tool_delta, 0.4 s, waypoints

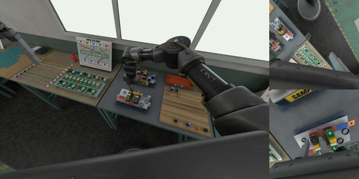R -24 569 462, 0 100 0, 90 0 -44, 32. L -366 170 227, 0 100 0, -94 0 -35, 110. Base. Camera 1532, 0 79 61, 100 0 0

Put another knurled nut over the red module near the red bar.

R491570484500500498500 L501500500 B500500500
